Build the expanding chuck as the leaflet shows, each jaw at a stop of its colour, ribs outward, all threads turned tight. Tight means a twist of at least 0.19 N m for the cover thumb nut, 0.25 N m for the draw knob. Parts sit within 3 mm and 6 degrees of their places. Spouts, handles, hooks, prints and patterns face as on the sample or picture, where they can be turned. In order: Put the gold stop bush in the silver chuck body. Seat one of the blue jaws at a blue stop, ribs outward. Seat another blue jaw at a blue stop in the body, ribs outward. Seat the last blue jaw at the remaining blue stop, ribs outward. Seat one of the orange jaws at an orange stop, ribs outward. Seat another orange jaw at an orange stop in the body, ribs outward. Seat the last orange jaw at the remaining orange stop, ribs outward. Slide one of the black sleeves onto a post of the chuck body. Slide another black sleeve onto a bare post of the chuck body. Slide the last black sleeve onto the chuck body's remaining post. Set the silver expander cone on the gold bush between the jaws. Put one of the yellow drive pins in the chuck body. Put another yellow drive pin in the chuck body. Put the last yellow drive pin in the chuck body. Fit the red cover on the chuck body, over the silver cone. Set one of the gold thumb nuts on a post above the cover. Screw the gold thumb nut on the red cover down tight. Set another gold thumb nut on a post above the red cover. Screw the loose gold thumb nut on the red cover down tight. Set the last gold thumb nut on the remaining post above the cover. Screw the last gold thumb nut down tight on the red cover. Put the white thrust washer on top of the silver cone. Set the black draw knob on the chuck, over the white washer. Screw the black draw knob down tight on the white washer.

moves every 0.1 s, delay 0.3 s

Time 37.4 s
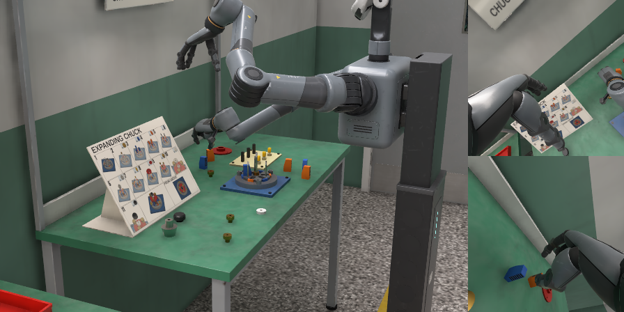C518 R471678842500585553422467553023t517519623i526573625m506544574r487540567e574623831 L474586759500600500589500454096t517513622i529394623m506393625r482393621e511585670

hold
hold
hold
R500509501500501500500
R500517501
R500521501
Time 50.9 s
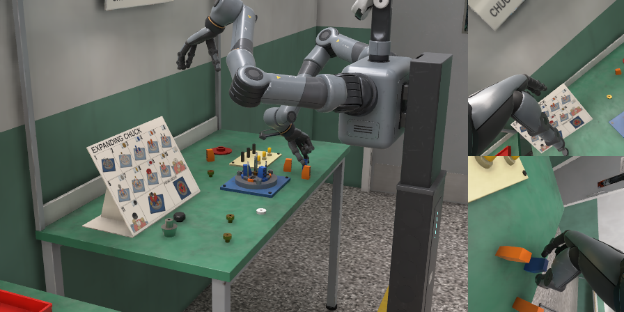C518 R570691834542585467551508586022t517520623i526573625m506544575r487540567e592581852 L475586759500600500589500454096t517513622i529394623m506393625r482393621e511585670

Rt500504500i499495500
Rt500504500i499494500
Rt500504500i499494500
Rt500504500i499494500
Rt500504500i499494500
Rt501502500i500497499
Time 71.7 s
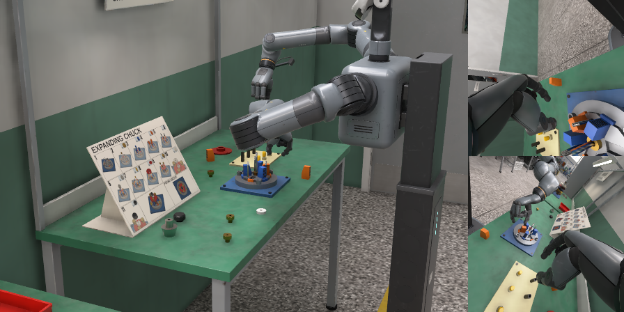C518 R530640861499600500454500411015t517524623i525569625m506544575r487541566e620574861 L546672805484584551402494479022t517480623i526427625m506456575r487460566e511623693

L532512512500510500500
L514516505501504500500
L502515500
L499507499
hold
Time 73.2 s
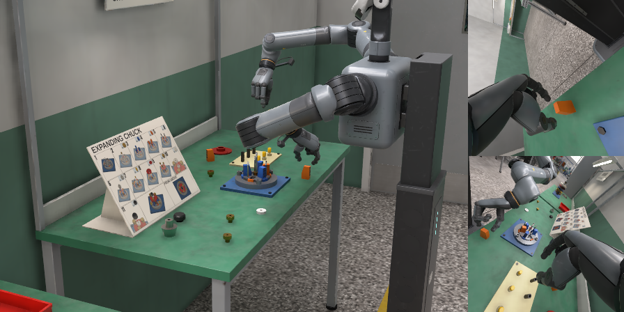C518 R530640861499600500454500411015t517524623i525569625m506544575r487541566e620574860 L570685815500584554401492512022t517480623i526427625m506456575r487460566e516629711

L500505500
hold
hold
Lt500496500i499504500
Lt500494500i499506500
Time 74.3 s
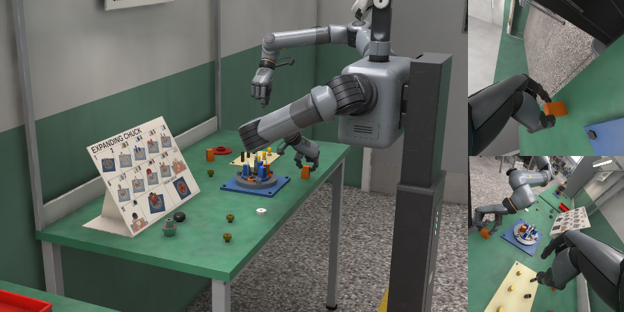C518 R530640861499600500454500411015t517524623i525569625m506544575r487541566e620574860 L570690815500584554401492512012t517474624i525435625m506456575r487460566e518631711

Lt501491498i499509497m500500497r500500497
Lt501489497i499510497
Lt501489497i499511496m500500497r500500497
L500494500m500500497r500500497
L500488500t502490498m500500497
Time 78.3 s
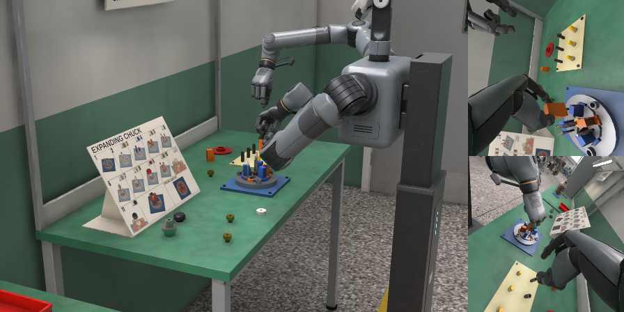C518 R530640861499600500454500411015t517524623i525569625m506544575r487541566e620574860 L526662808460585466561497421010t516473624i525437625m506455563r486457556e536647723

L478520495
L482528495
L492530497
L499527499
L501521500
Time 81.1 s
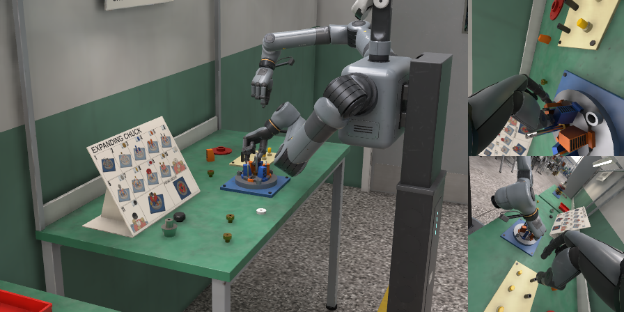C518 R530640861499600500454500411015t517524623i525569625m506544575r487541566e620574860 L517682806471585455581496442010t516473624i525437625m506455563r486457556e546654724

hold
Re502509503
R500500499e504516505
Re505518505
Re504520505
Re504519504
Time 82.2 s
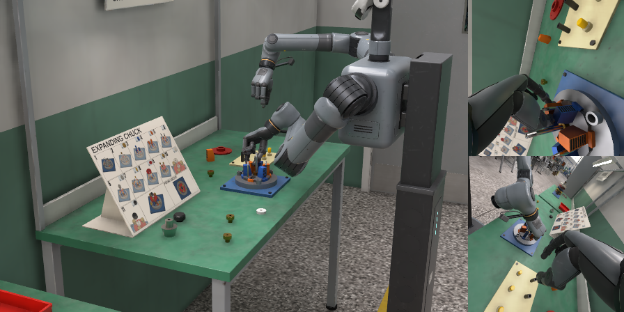C518 R530640861499600500454500411015t517524623i525569625m506544575r487541566e623587863 L517682806471585455581496442010t516473624i525437625m506455563r486457556e546654724

R499500499e498525500 Le500501499
Re497526499
Re496527498
R498501500t500496500i500503500e494524497 Lt502493498i499508498
R492505501502504501500t500495500i500504500e496518497 Lt501498500i500502500
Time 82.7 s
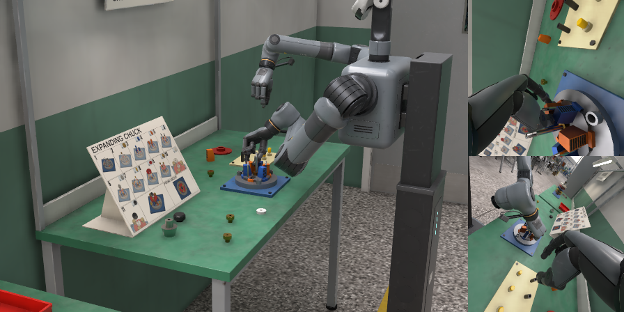C518 R530640861499600500454500411015t517524623i525569625m506544575r487541566e623601864 L517682806471585455581496442010t517472623i525437625m506455563r486457556e546654724

R483511501504509504500e499511498 Lt500501500i500499500
R472518501506515506500i500502500e499509498 Lt500501500i500499500
R464523502508520508500e497510498 L500497500t500502500i500498500
R457528503510523509500e492511497 L500489500t500502500i500498500
R454530503512524509500e488514495 L498479499t500503500i500497500
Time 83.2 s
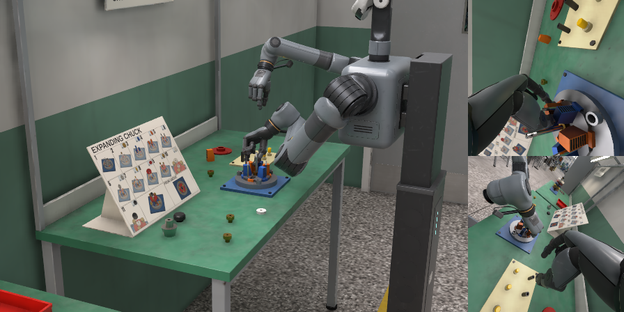C518 R524643862496600504446501416022t517520623i526572625m506544575r487541566e621610862 L517682806471585455581496442012t517474624i525436626m506455563r486457556e546654724

R453529502513524508500 L489471494t500501500i500497499m500501504r500501504
R453529501513524508500 L481470488501502499500m500501507r500501505
R454527501514525507500 L479478485503511498500m500502507r500501505
R458526500515525505500 L479488484505520496500m500500506r500501505e479501462
R463522500516524504500 L479492484506525494500m500499505r500501505e477499454
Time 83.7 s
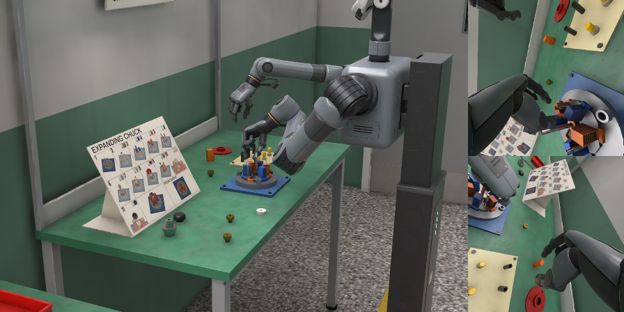C518 R501658865489596526415505447022t517520623i526573625m506544575r487541566e612617859 L514672804471585456581496441016t517476624i525432625m506456565r487458558e543653723

R467520500515522503500 L480493484506527493500r500501504e482499454
R469522501510514502500 L479493484505528493500
R473524502 L476492483505528492500r500500501
R484522502 L473491482504528492500
R495517501 L471491481503528491500
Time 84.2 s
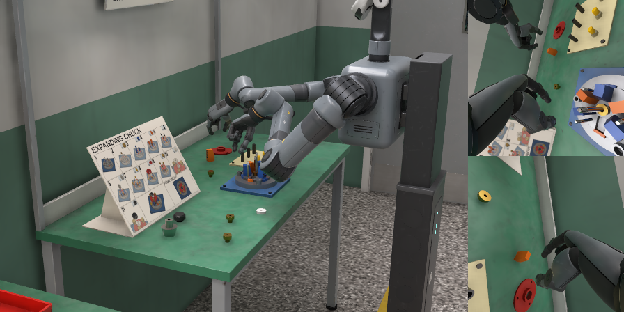C518 R481671866500586551401507489022t517520623i526573625m506544575r487541566e592626846 L502666797466591477550497414016t517476624i525431625m506456574r487460566e533653700

R500510500 L469491480502528491500
L469492480501528491500
L469492482500528491500
R500500501 L470493483500527490500
L473493484498528490500
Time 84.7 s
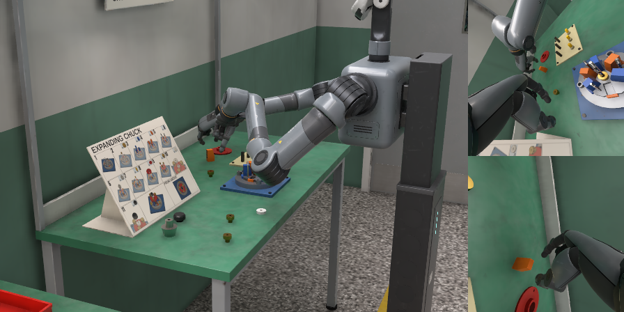C518 R475680867501585553401506491022t517520623i526573625m506544575r487541566e587628841 L487662787474597498499497400016t517476624i525431625m506456574r487460566e525644685

L476494486497528491500
L478495488497528492500
L478495489496527493500
L476495487496521495500
L476497486497513496500
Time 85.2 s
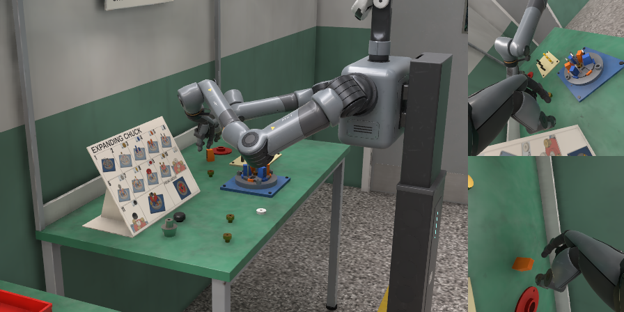C518 R475680867500585553401506491022t517520623i526573625m506544575r487541566e587628841 L472659779492600504448499414016t517476624i525431625m506456574r487460566e514630693

L482503488499506498500
L489507492
L495507496499500501500
hold
L500500500
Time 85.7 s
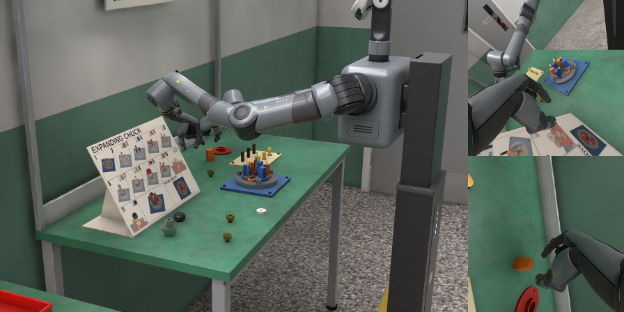C518 R475680867501585553401506491022t517520623i526573625m506544575r487541566e587628841 L462659773501600501426501433016t517476624i525431625m506456574r487460566e510618705

hold
R500502500
R500509500
R501517501
R501521501
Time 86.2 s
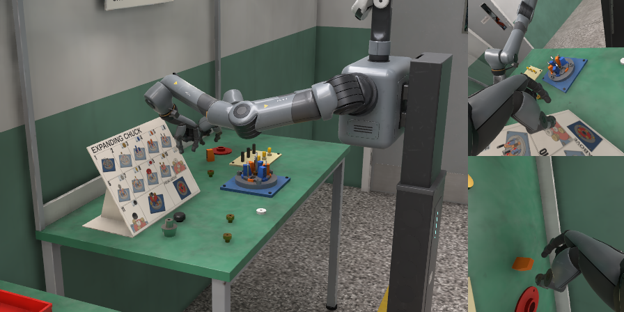C518 R475680867500585553401506491022t517520623i526573625m506544575r487541566e587628841 L461660772500600500426500433016t517476624i525431625m506456574r487460566e510618706

R500520500
R501515500
R501510500
R500505500
hold
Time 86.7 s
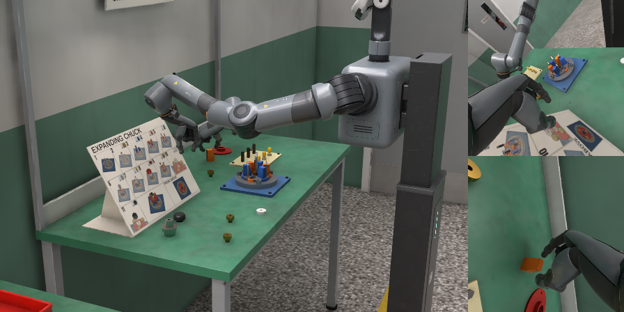C518 R475689868501585553401506491022t517520623i526573625m506544575r487541566e586631838 L461660772500600500426500432016t517476624i525431625m506456574r487460566e510618706

hold
Rt500503501i499496500
Rt500505501i499495500
Rt500505500i499494500
Rt500506500i499494500
Rt500506500i499494500
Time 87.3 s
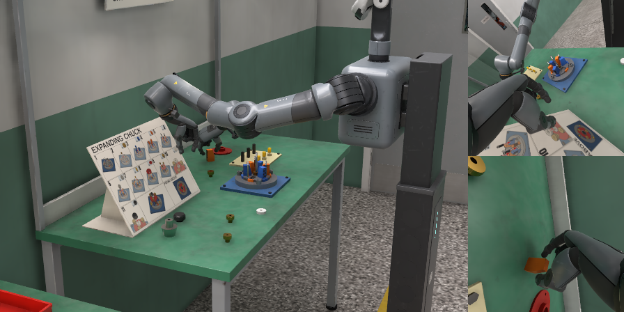C518 R475691868501585553401506491020t517521624i526571625m506544575r487541566e586632838 L461660772500600500426500432016t517476624i525431625m506456574r487460566e510618706

Ri499494500
Rt501502499i500497499
Rt501506498i499493497m500500498r500500499
Rt501510497i499490496m500500497r500500497
Rt501511497i499490497m500500497
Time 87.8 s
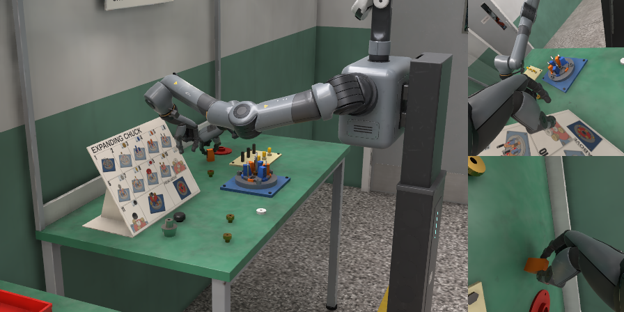C518 R475691868500585553401506491011t516526624i525564626m506544575r487541566e586632838 L461660772500600500426500432016t517476624i525431625m506456574r487460566e510618706

R500498500i499490497m500500497r500500497
R500493499m500500497r500500497
R500487500i499489497m500500497
R501483500m500500497r500500497
R501482500
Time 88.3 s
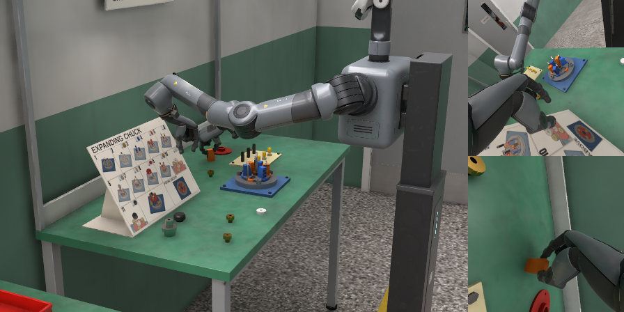C518 R475690868501585553401506491010t516528623i525564625m506544571r487541563e586631838 L461660772500600500426500432016t517476624i525431625m506456574r487460566e510618706

R500489500t503510498m500500497r500501497
R500496500
Rm500500497r500501498
hold
hold
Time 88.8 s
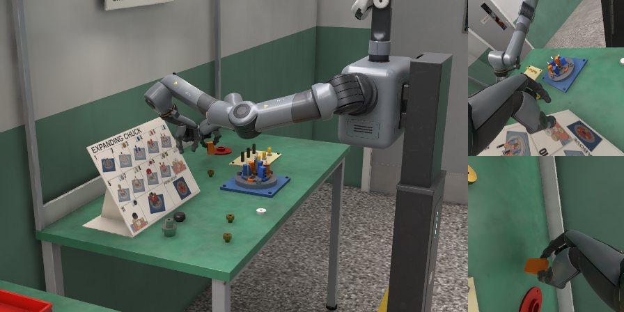C518 R475683868500585553401506491010t516528623i525563625m506544566r487541559e587629840 L461660772500600500426500432016t517476624i525431625m506456574r487460566e510618706

R503493493
R508485485
R515480473500495500500
R521478462500489501500e527499520
R526476453499485501500e530497521
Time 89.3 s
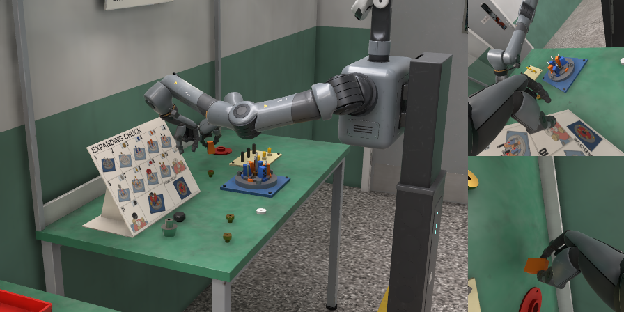C518 R476680864500585553401506491010t516527623i525563625m506544564r487542557e589630842 L461660772500600500426500432016t517476624i525431625m506456574r487460566e510618706

R529477448499483500500e529497517
R530477445499484500500e525497513
R530477445499485500500e520496511
R529478445499485500500
R529478445499485500500
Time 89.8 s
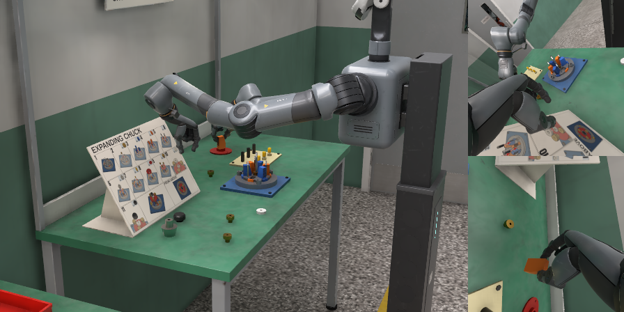C518 R490668839485585551406504465010t516527623i525563625m506544564r487542557e604629851 L461660772500600500426500432016t517476624i525431625m506456574r487460566e510618706

R529478445499485500500
R529478446499484500500
R529482446499482500500
R529488447499481500500
R525502454499486500500
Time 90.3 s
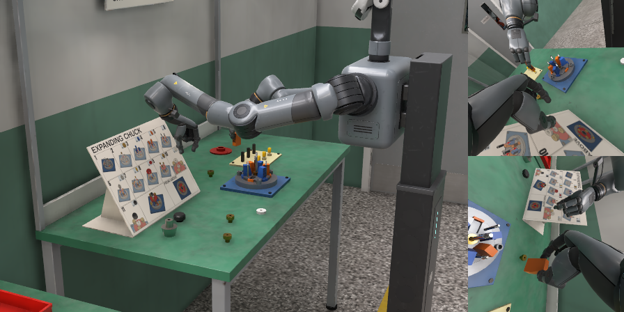C518 R505656810470585544420503440010t516527623i525563625m506544564r487542557e610627855 L461660772500600500426500432016t517476624i525431625m506456574r487460566e510618706

R519518463499493500500
R510533478499497499500
R504541492
R501540499
R501533500
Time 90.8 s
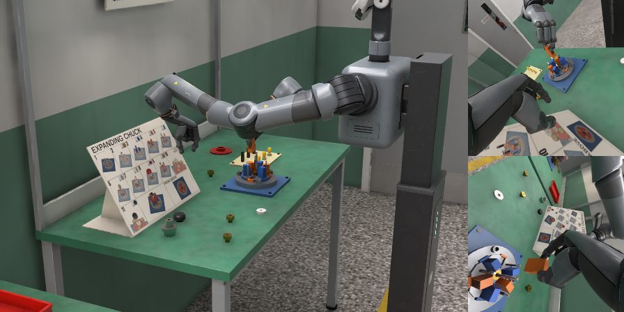C518 R516660788462585536434502425010t516528623i525563625m506544564r487542557e611633852 L461660772500600500426500432016t517476624i525431625m506456574r487460566e510618706

R500525500
R500519499
R500510499
R500503500
hold
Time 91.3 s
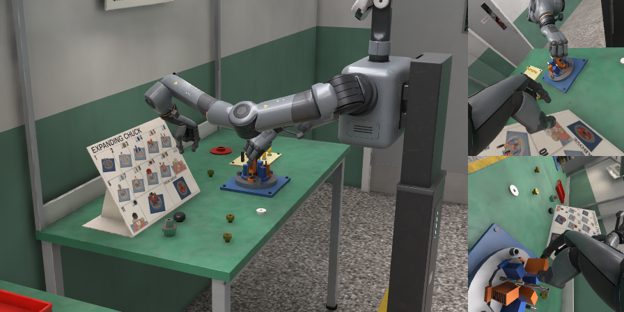C518 R516677788462585536434502425010t516528623i525563625m506544564r487542557e615639849 L461660772500600500426500432016t517476624i525431625m506456574r487460566e510618706

hold
hold
R501502502
R502504504
R502505503
R501504502501499500500
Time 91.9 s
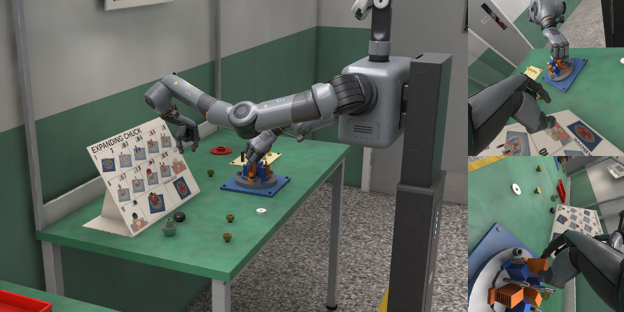C518 R516678788462585536434502425010t516528623i525563625m506544564r487542557e616640849 L461660772500600500426500432016t517476624i525431625m506456574r487460566e510618706

hold
R500501500500500500500
hold
hold
hold
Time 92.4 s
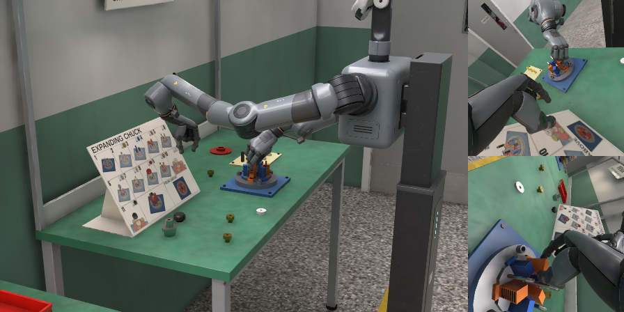C518 R517680789462585536435503424010t516528623i525563625m506544564r487542557e617640849 L461660772500600500426500432016t517476624i525431625m506456574r487460566e510618706

R500501499
R499503499
R499505500
R500505500
R500505500
R500505500
hold
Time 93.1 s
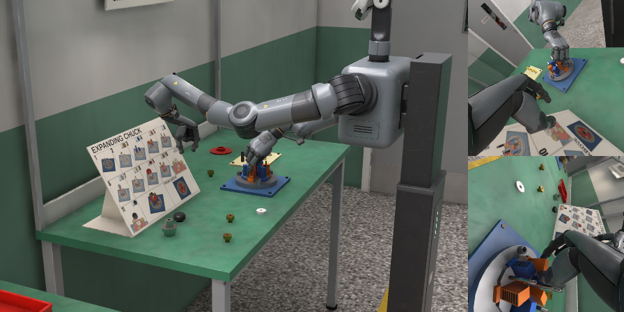C518 R517682789462585536435502424010t516527623i525563625m506544564r487542557e617641848 L461660772500600500426500432016t517476624i525431625m506456574r487460566e510618706

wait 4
Rt501505499i499494498
Rt500499500i500499500
Ri500501500
Rt500499500i500502500
Rt500498500i500502500
Ri500503500
Rt500498500i500502500
